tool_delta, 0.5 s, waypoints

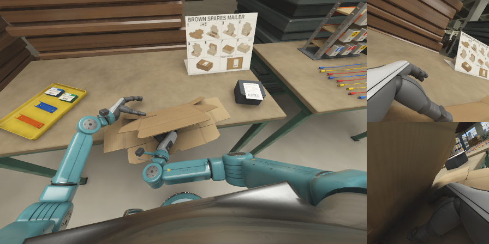R -100 480 302, -45 29 84, 86 -10 49, 79, tips 22 4 126, 21 95 126, 10 100 124. L -203 446 392, 86 43 27, 29 2 -96, 96, tips 24 6 125, 21 -105 125, 4 -107 125. Base. Head -10 56. Camera 1310, 0 83 56, 100 0 0

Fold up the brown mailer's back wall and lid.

R491500505500498501507t493493499i500501500m495498501 L481513507505475504500t468524485i500499500m500500500 B500500500
